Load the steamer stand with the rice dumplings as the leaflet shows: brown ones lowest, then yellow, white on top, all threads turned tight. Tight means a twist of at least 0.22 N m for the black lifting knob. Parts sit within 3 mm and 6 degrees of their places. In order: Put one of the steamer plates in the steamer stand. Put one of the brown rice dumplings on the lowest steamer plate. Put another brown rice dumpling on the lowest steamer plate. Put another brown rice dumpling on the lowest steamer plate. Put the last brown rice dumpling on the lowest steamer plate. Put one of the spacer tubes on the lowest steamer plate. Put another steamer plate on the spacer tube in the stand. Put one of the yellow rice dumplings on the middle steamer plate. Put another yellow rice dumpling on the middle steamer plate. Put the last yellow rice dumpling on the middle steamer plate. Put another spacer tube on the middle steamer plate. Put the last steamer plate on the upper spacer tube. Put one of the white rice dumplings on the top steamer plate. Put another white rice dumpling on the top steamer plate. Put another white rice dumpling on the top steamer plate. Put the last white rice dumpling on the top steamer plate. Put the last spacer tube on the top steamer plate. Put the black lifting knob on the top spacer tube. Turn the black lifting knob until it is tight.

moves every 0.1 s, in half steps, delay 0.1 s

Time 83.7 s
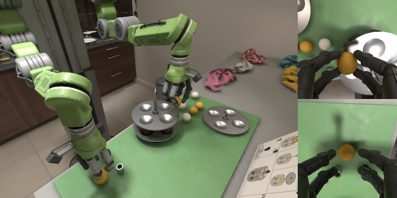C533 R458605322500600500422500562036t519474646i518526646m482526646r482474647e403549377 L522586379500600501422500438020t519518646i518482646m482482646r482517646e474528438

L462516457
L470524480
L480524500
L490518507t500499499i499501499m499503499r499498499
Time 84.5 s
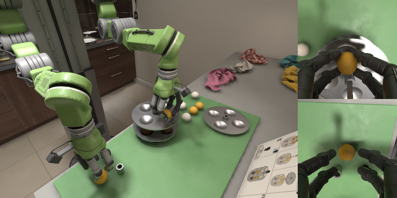C533 R458604322500600500422500563036t519474646i518526646m482526646r482474647e403549377 L513592368500600500421500438020t519518646i518482645m482482646r482518646e471530434

Li499502500m499502499
Li499502500
L500498504i499502500m499502500
R502498504 L500498506m499502500
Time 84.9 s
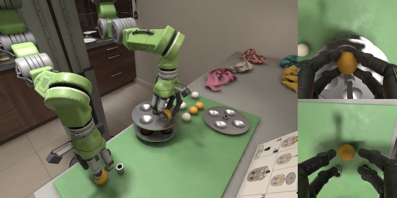C533 R458605322500600500422500563036t519474646i518526646m482526646r482474647e403549377 L513592368500600500421500438020t519518645i518482646m482482646r482518646e471530434

Li499502499m499502499r499498499
Li499502499m499503499r499498499
Li499502499m499503499r499498499
Lr499498500
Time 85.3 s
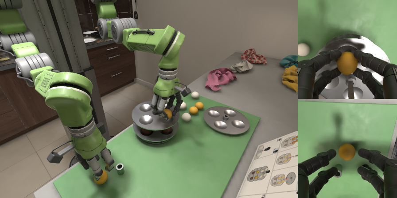C533 R458604322500600500422500563036t519474646i518526646m482526646r482474647e403549377 L513592369500600500421500438020t519518645i518482646m482482646r482518646e471530434

R499506503 L497502503i499502500m499502500r499498500
R499520503 L497510503i499502500m499502500r499498500
R499534503 L497516503i499502499m499502499r499497499
R499546503e502506499 L497514503i499502499m499503499r499497499e501518497
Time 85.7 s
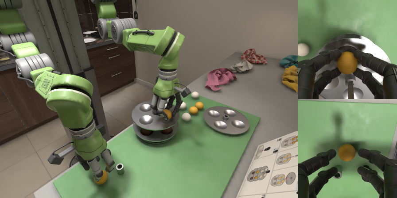C533 R458606323500600500422500563036t519474646i518526646m482526646r482474647e403549377 L513593369500600500422500438020t519518645i518482646m482482646r482518646e471530434

R499544503 L499510503t500499500i500501500m500501500r500499500
R499534503 L499506503t500499500i500500501m500500501r500501500
R499520503t500505500i500495500m500495500r500506500 Lt500501500i500499500m500499500
R499510503t500511500i500489500m500489500r500511500 Lt500502500i500498500m500498500r500502500
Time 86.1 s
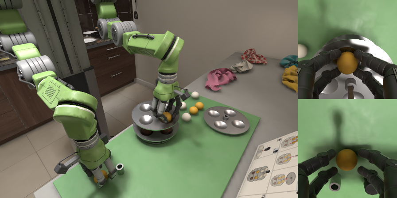C533 R458615323500600501422499563036t519474646i518526646m482526646r482474647e403551377 L513595369500600500421500438021t519518646i518481647m482481646r482518646e471533434

Rt500511500i500489500m500489500r500511500 Lt500503500i500497500m500497500r500503500
Rt500503499i500495499m500495499r500505499 Lt500503500i500497500m500497500r500503500
Rt500502499i500496498m500495498r500505498 Lt500505500i500494500m500495500r500506500
Rt500502498 Lt500505501m500495500
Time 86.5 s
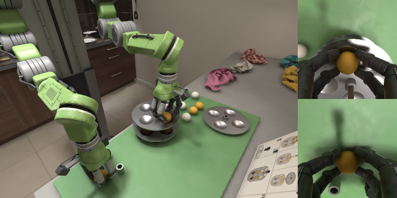C533 R458617323500600500422500563022t519482647i518519647m482520647r482481647e403552377 L513595369500600500421500438026t519521646i518479647m482479647r482521646e471533434

L499494503r500504500
L499486503
R499494503 L501474502t500501500
R499486503 L503462503
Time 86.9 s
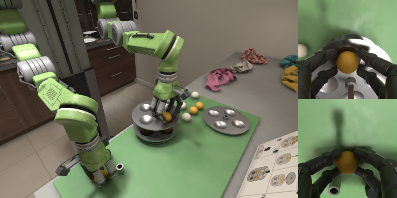C533 R458617323500600500422500563021t519481646i518519646m482519646r482481646e403552377 L513594369500600500421500438036t519526647i518474647m482474647r482526646e471532434

R498470501 L513460510500502500500
R498452501 L525472524
R502436504i500496499 L539486540500500500500
R504424509500502500500 L552500556
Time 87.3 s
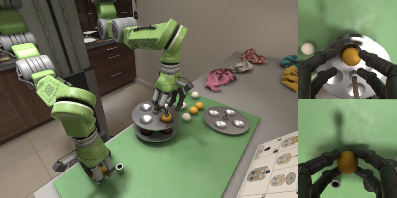C533 R458611322500600500422500563021t519482646i518519646m482519646r482482646e403550377 L516587371500600500421500439036t519526646i518474647m482474647r482526646e472529435

R513420521 L563510567500508500500
R527428539e516478506 L567518572500524500500e517506515
R542440558501502502500 L563522571502542499500
R554454573 L554520562500556500500
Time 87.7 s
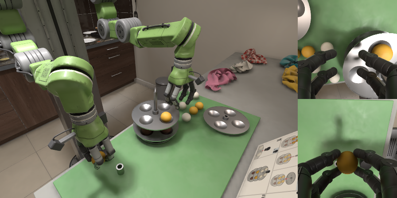C533 R461596327500600500423501563020t519482646i518518646m482518646r482482646e404545379 L528589383499600500417499445036t519526646i518474647m482474647r482526646e476530441

R561466583502502499500 L547518554499564498500
R564474586502504499500 L542514548499566498500
R565480588 L539516546501566497500
R566486589500504500500 L540514544501566497500
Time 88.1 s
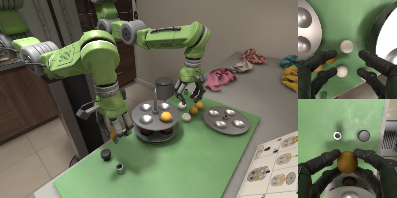C533 R473588343500600500424500565020t519482646i518518646m482518646r482482646e409540383 L539594395499600500401499485036t519526646i518474647m482474647r482526646e480534445

R563492587 L538516543500564500500
R558496580502502499500 L538514545500566500500
R548506567502502499500 L540516544500564500500
R536518550 L541518546501562497500
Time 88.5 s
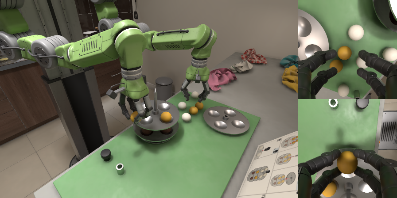C533 R487586360500600499425500566020t519482646i518518646m482518646r482482646e416537388 L548597404499600500405499533036t519526646i518474647m482474647r482526646e484537448

R522524532 L538520545501556497500
R511520517 L534520540499546498500
R503514507 L523518529500530500500
L511516517502516499500
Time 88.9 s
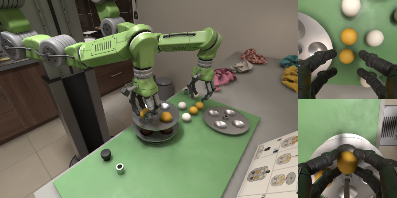C533 R493591368499600500426500567020t519482646i518518646m482518646r482482646e420538391 L557602413500600500426500567036t519526646i518474647m482474647r482526646e489540451

L502512506
hold
L496498500499500498500
hold
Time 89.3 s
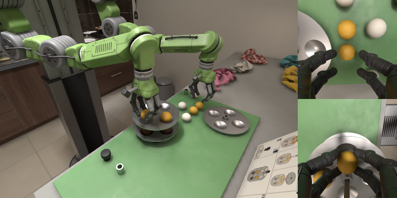C533 R494592368500600500426500567020t519482646i518518646m482518646r482482646e420538391 L559605416500600501431499572036t519526646i518474647m482474647r482526646e490541452

hold
hold
hold
R495500498 L497498497
hold
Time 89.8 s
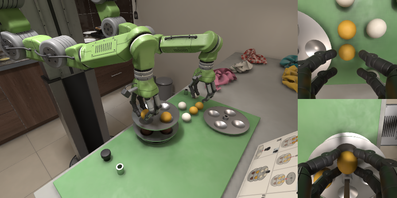C533 R494592368500600500426500567020t519482646i518518646m482518646r482482646e420538391 L559604416500600500431500572036t519526646i518474647m482474647r482526646e490541452

L495498498
hold
hold
R497506499 L498512501
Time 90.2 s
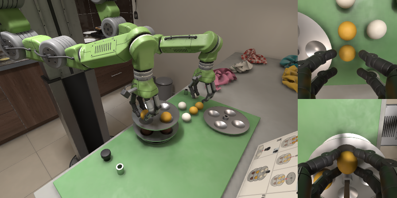C533 R493592368500600500426500567020t519482646i518518646m482518646r482482646e420538391 L558605415500600500431500572036t519526646i518474647m482474647r482526646e490541452

R499514498 L499528503
R499516498 L497542503
R497510499i500498499m500497499r500503499 L498546501
R496506500t500501500i500499500m500499500r500501500 L496538500
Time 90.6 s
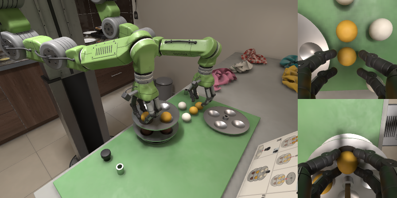C533 R494595368500600500426500567020t519482646i518518646m482518646r482482646e420539390 L559611415500600500431500572036t519526646i518474647m482474647r482526646e490543452

R496504500t500499500i500501500m500501500r500499500 L496526500t500497500i500503500m500503500r500497500
Rt500498500i500501500m500502500r500498500 L496514500t500492500i500508500m500508500r500492500
Rt500498500i500502500m500502500r500498500 Lt500488500i500512500m500512500r500488500
Rt500497500i500503500m500503500r500497500 L498500501t500497499i500506499m500506499r500495499
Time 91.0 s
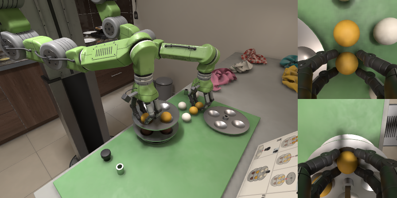C533 R494596368500600500426500567023t519480646i518519646m482519646r482481646e420540390 L558617415500600500431500572027t519521647i518478647m482478647r482522647e490545451

Rt500495500i500506500m500506500r500494500 Lt500497499i500506498m500506498r500494498
Lt500497498m500506497
R498498501i500504500r500496500 Li500504498m500505498r500495498
R498490501t500498500m500502500r500498500
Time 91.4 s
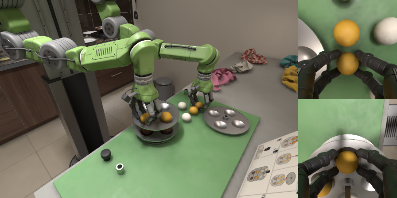C533 R494596368500600500426500567033t519475646i518524646m482525646r482475646e420540390 L559617415500600500431500572021t519519646i518482646m482482646r482519646e490545451

R496480500 L496496500i500503499m500504499
R492466497i500501500 L496488500
R489458489504500498500t500501500i500500501 L497478499
R480466474508500494500t500502500i500495499m500495499r500505499 L498462501
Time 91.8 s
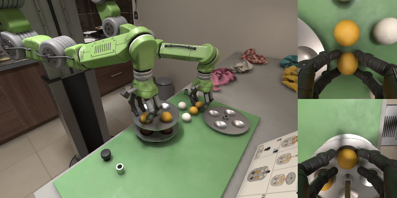C533 R493591367500600500426500567036t519474646i518526646m482526646r482474646e420538390 L559616415500600500431500572021t519519646i518482646m482482646r482518646e490545451

R470484454512500488500t500501500i500499500m500499500r500501500 L496446500
R459504433520502481500t500502500i500496499m500496499r500504499 L493428499500506500500r500497499
R450518417529502475500t500499501i500502501m500502501r500498501 L486416497500516500500
R444530409535500470500 L468420496501532502500
